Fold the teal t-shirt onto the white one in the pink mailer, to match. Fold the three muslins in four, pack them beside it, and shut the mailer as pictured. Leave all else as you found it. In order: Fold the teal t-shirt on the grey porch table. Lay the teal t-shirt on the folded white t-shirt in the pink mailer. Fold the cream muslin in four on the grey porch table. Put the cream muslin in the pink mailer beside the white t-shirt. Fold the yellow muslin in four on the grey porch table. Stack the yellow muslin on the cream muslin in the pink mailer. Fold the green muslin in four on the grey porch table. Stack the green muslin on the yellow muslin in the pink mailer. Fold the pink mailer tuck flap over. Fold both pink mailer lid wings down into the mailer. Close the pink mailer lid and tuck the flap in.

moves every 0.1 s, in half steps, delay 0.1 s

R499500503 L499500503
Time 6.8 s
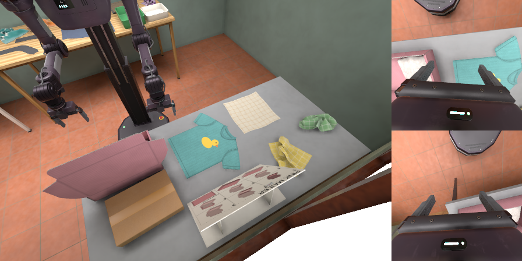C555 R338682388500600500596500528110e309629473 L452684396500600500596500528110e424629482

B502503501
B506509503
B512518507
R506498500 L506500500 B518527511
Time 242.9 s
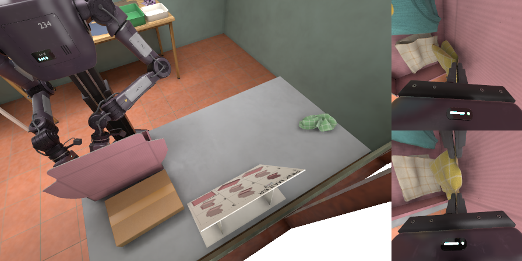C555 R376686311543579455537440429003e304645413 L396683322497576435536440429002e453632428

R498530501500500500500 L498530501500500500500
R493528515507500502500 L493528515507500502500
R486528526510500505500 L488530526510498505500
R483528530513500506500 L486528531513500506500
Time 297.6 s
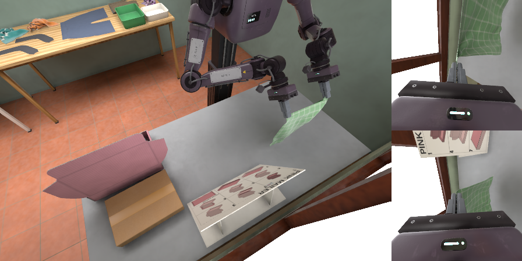C555 R594651365532571437468571563002e493635408 L644651392533571437467571563002e655633506

hold
hold
hold
R489512521503498501500 L489512521
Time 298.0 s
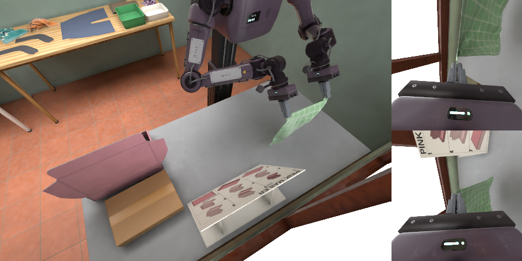C555 R594651365532571437468571563002e493635408 L644651392533571437467571563002e655633506

R477526542 L479526542503500501500e519476540
R473532555503500501500 L473532555505500502500e513476548
R469534556505502502500 L470534558505500502500e521468541
R469534556508500504500 L472534557507500502500e523466534
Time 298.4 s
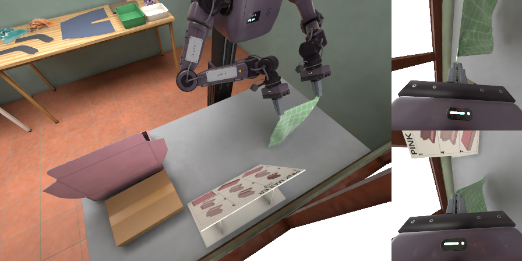C555 R589657374532572439467569564002e488631405 L640657400532573439466569564002e659629513

R472532553508500505500 L475534554508500504500e511474530
R473532555510500505500 L474534552510498505500e507482525
R473532555511500507500 L472532553510498505500
R472534553511500507500 L474532552510500505500
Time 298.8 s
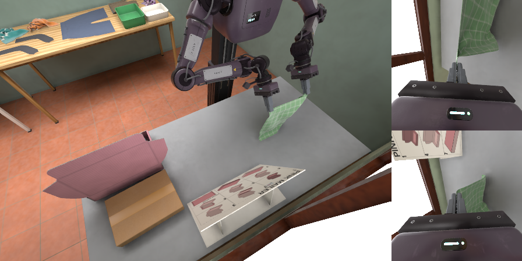C555 R583665386530578444464563569002e484625400 L634665412529578444464563569002e662622521

R474534550511500507500 L475536549511500507500e491498527
R474538552513500506500 L474540550514500508500
R475540549513500506500 L474540550513500506500
R475542548514500508500 L477540547513498506500
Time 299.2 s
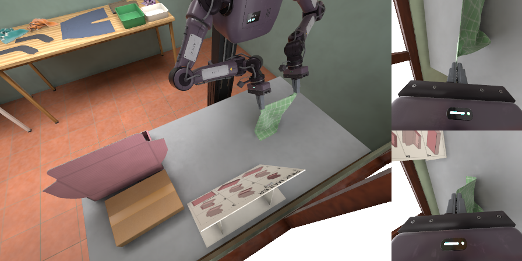C555 R577673396526583451462555574002e482624399 L628673423525584451461555574002e662620526

R476544545516500509500 L478544544515498507500
R477546547516500509500 L475548548518500508500
R475546549516500509500 L475546549518500508500
R476546545515500507500 L477546547516500509500
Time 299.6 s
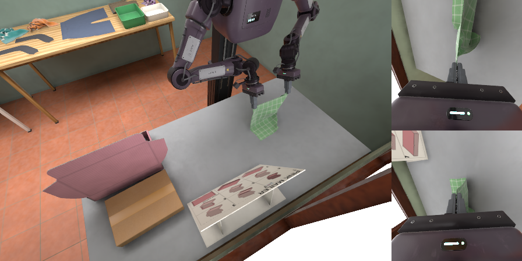C555 R572683406520590461458543580002e479630409 L623683433520590462458543580002e657622531

R480542537515500507500 L480542539515500507500
R489524521 L487524524
R494508506503500501500
hold
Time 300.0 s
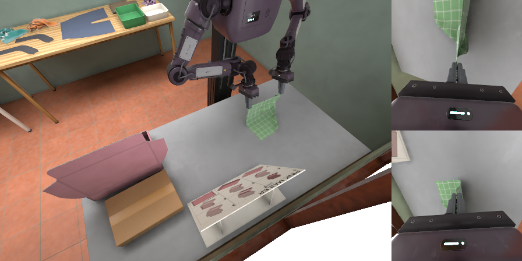C555 R569690413516594469457535583002e475635422 L619690440516594469457535583002e649625537

hold
hold
hold
L500500500
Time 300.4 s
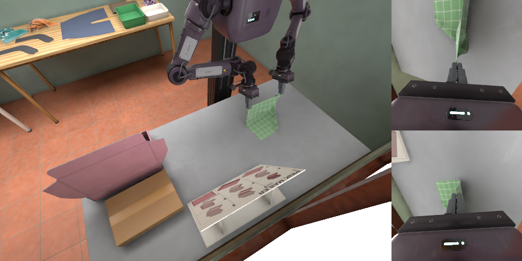C555 R568690413516594470457534583002e475635423 L620690439516594469457535583002e649625537

hold
hold
R500498500 L499498503
R501486502e504490501 L499488503e493490505
R499470503e504472501 L501472502e491472505
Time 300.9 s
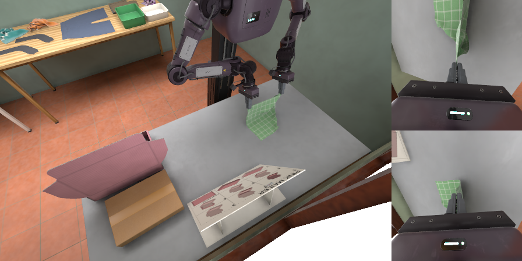C555 R569690413516594469457534583002e475635423 L620690439516594469457535583002e649625537

R499458503e501458497 L500456500e496460501
R498450501e500454489 L500448500e496458501
R498448501e502454487 L498450501e495460504
R498456501e501458496 L498456501e498460501
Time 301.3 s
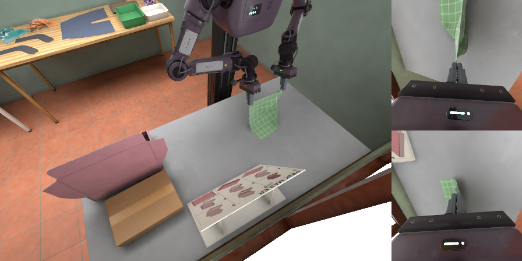C555 R569681413516594469457535583002e476627422 L620681439516594469457535583002e647617538

R498462501e499460504 L501462502e502458499
R499472503e499464515 L501470502e505458496
R501486502e499480515 Le505474496
Le502492499
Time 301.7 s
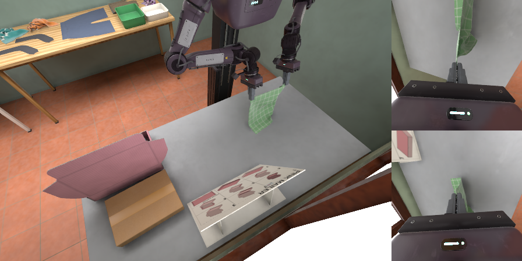C555 R569672413516594469457535583002e476618422 L620672439516594469457535583002e647608538

Le499502503
Le499502503
Le498500501
Le500500500
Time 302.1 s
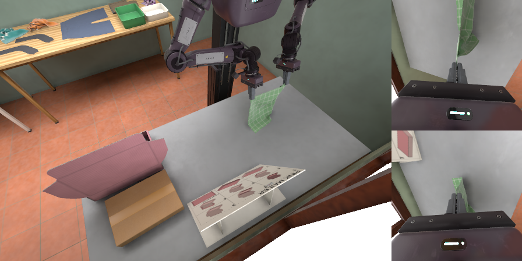C555 R569672413516594470457534583002e476617423 L620672439516594469457535583002e648607537

Le500500500
hold
hold
hold
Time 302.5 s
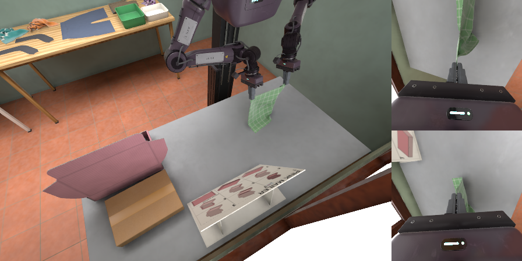C555 R569672413516594469457534583002e475617423 L620672439516594469457535583002e648607537

hold
R504476494496500499500 L502476495497500499500
R508450486492500496500 L506452487492500496500
R507436478489500493500 L508438482489500493500
R508434480487500494500 L511432479487500494500
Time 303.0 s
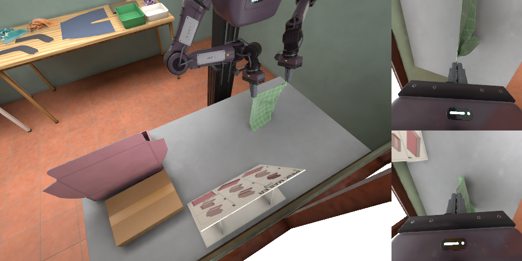C555 R570665411518592466458539582002e477614414 L620665437518592466457539582002e650606537

R506442483488500496500 L508440482490500495500
R502454489492500496500 L505454490492500496500
R501474496 L504474494
L500492500499500498500
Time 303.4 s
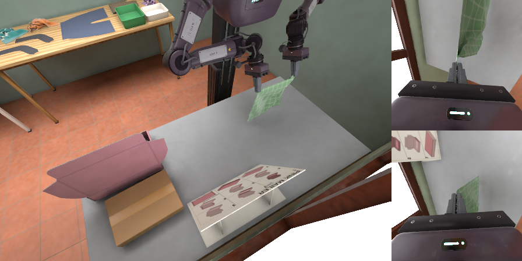C555 R571653407522589459459547579002e480604398 L622653434521589459459546579002e658601533

hold
hold
hold
hold
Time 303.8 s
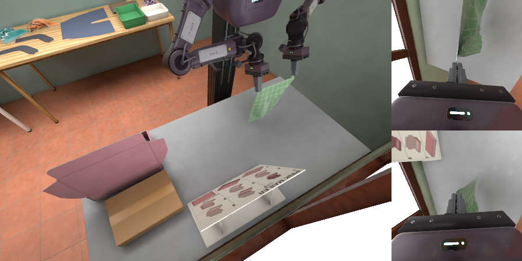C555 R571653407521589459459546579002e480604398 L623653433521589459459546579002e659601532

hold
hold
hold
hold
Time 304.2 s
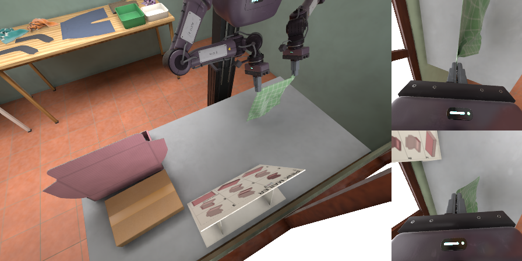C555 R571653407521589459459546579002e480604398 L622653434521589459459546579002e659601532

hold
hold
hold
hold
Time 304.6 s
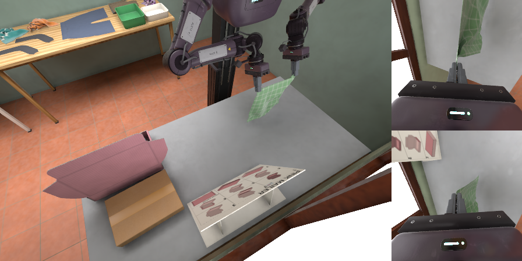C555 R571653407521589459459546579002e480604398 L622653434521589459459546579002e659601532

hold
hold
hold
hold
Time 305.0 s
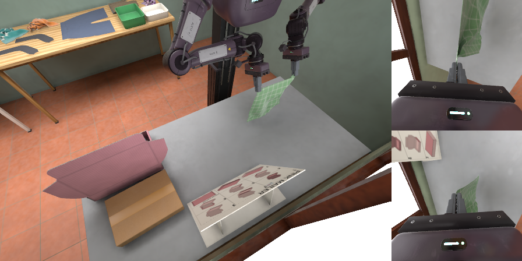C555 R571653407521589459459546579002e480604398 L622653434521589459459546579002e659601532

hold
hold
hold
hold
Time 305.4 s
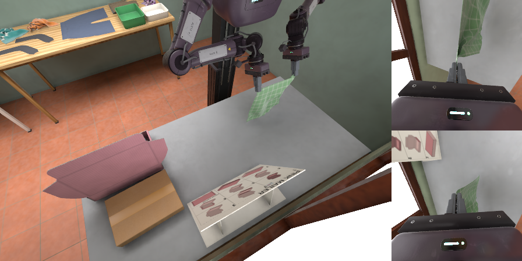C555 R571653407521589459459546579002e480604398 L622653434521589459459546579002e659601532

hold
hold
hold
hold
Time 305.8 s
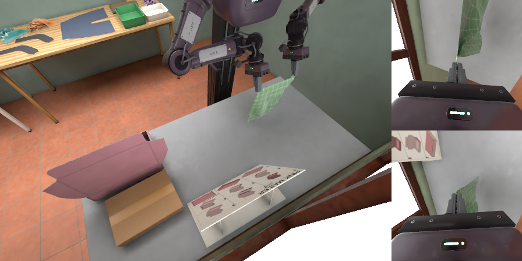C555 R571653407521589459459546579002e480604398 L622653434521589459459546579002e659601532

hold
hold
hold
R509510484 L506510483
R520522467 L517522466
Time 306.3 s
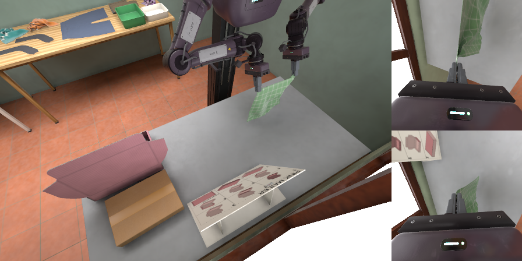C555 R571653407521589459459546579002e480604398 L622653434521589459459546579002e659601532

R521526458503500501500 L521528458503500501500
R523526453503500501500 L524528455503500503500
R521526454503500501500 L524526455503500503500
R523524453503500501500 L524522455503500501500
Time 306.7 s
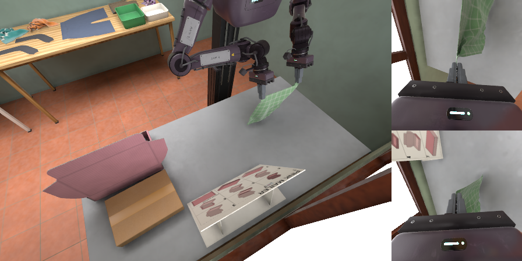C555 R576659398521590461459544579002e481616415 L627659424520590461459544580002e638615533

R523524453503500503500 L524522455503500501500
R522526456 L523526458504500501500
R521530458503500501500 L519530459504500501500
R519532459504500501500 L520532461503500503500
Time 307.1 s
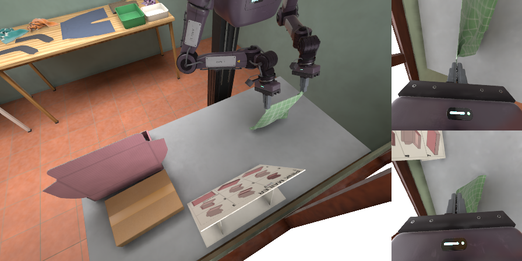C555 R582665388519591463458542581002e489625432 L633665414519591463458541581002e626624524

R518534462505500502500e559516545 L519536463503500503500
R519538463e558512532 L519536463504498501500
R519540465501500502500 L519538465504498501500
R518540468 L518542468e502508463
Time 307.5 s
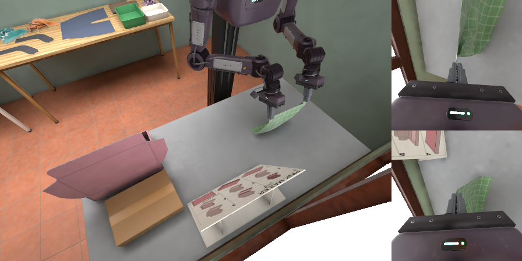C555 R586673379517593466457538582002e502629442 L637673405518593466457538582002e621627514

R516544467500500500500 L516546469e509504467
R516550467 L514550469e509502467
R514546474 L512548474e506502470
R510538481 L510538481e504502477
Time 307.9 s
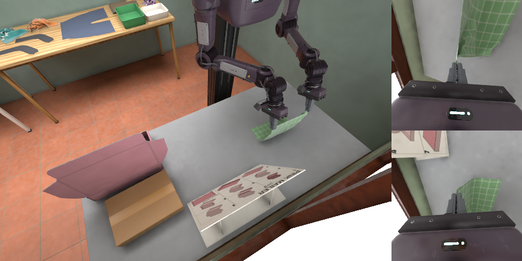C555 R590684371517593467457537582002e512630445 L641683398517593467457537582002e622629506

R505520490 L505520490e502500487
R499504498 Le501500496
hold
L499498503
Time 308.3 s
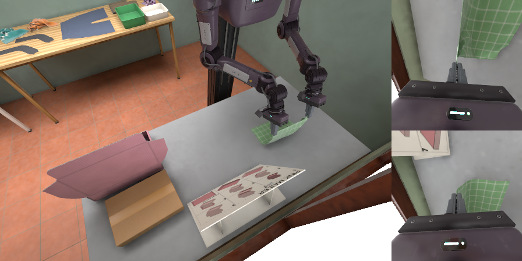C555 R592689368517593467457537582002e516630445 L643689395517593467457537582002e623629502

hold
hold
hold
hold
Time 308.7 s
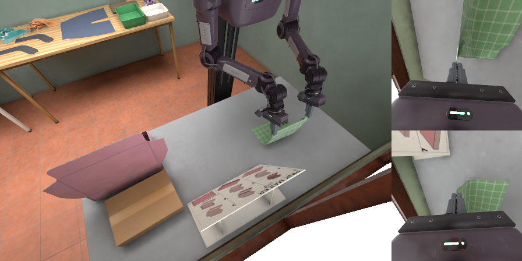C555 R592689368517593467457537582002e516630445 L643689395517593467457537582002e623629502

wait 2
R492504514497500499500 L493504511497500499500
R486510526494500496500 L489510521495500498500
R480514537492500495500 L485514529492500495500
R478516540490500495500 L484518533490500495500
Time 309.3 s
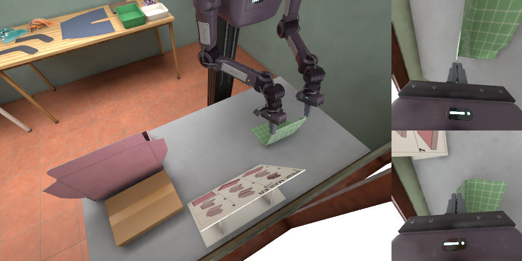C555 R590690371518592465457539581002e513630448 L642690397518592465457539582002e624629506

R478522540490500495500 L484522533490500495500
R480524537490500495500 L484524531490500495500
R481524535490500495500 L485524529489500493500
R482526532490500495500 L487524528489500493500e517488528
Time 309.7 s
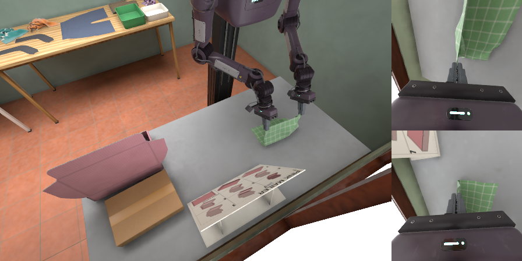C555 R586695380522588458459547578002e505630455 L638695404521588458459547578002e626626515

R484528531489500493500 L487528528490500495500e513490525
R483530530489500493500 L487530528490500495500
R483532530490500495500 L486532526490500495500
R484534527490500495500 L487534524489500493500
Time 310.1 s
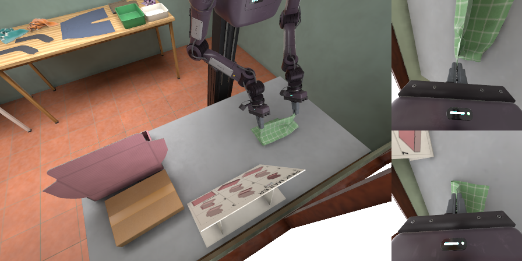C555 R582701386526584451461555574002e499628461 L635701410525584451461555574002e629624520

R486536526490500495500e492494520 L487536524489500493500
R486538526490500495500 L488538526490500495500
R486540526490500495500 L490540525490500495500
R484542527490500495500 L489542523489500493500
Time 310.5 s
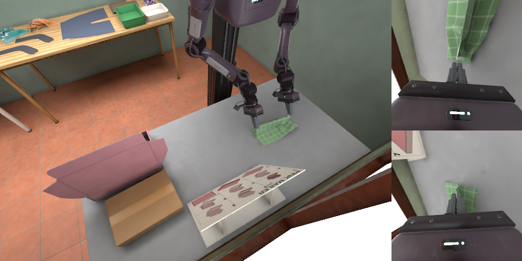C555 R579709392529578445464562570002e497627465 L632709415528579445464562570002e627624523

R487536522492500495500 L490536519492498495500
R491526516492500496500 L492526514494498496500
R495514508 L496514508
hold
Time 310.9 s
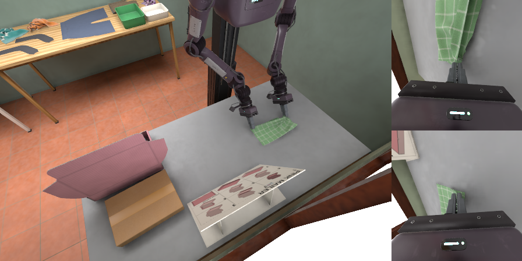C555 R577717397532574440466568565002e496627466 L630717419531574440466568565002e623625523

hold
hold
R498500501 L496500506
R499500503497500499500 L493500511497500499500e504496505
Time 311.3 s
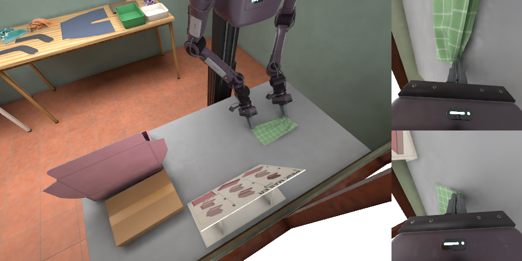C555 R577717397531573440466568565002e496627466 L630717419531574440466568565002e623625523

R498500505 L490500514495500498500
R498500507497500499500 L490500514
R498500505497500497500 L490500514497500499500
R499500504497500497500 L491500510497500499500
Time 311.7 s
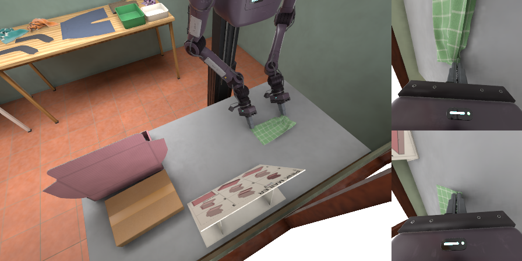C555 R576718398532572438466570564002e496626466 L628717422532572438467570564002e623624524

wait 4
R498500501
hold
hold
hold
